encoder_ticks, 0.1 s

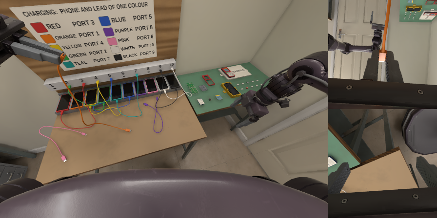R joints 121 82 -120 110 -81 16 35, 407 -365 176, 3 25 -97, -99 12 0, 110. L joints 120 86 -80 105 -83 66 52, 380 254 495, 6 -89 -46, 100 7 1, 11. Torso joints 737. Base. Head 0 55. Camera 121 -10 637, 57 0 -82, 0 -100 -1
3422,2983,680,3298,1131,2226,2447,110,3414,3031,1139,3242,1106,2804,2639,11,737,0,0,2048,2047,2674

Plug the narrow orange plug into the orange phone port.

3421,2972,681,3301,1134,2227,2459,110,3412,3029,1134,3227,1090,2806,2615,0,737,19,35,2101,2047,2674
